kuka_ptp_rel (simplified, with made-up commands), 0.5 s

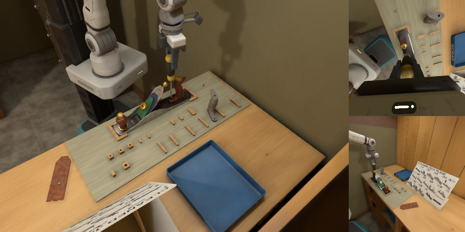R joints 6 6 102 0 72 114, 502 -50 1028, 0 0 -100, 87 -50 0, 29. Torso joints 367. Camera 893 -594 1510, -38 54 -75, 81 58 1

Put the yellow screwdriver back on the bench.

PTP_REL {A1 0.19, A2 0.22, A3 -1.15, A4 0.14, A5 0.63, A6 -7.05}
GRIP(19.0)
